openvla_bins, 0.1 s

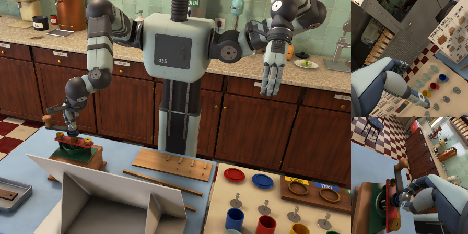R -352 28 1042, -5 85 52, -52 -47 72, 19, tips 11 23 105, 20 54 105, 5 55 105, -8 37 47. L 244 -88 831, -6 86 51, 25 -48 84, 81, tips 13 10 103, 18 -89 104, 3 -89 105, -11 -90 102. Base. Camera 776, 6 -86 -51

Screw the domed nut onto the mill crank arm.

128 128 128 126 164 150 13 128 128 128 128 128 128 128 128 128 128 128 128 128 128 128 128 128 128 255 128 128 128 128 128 128 128 128 128 128 128 128 128 128 128
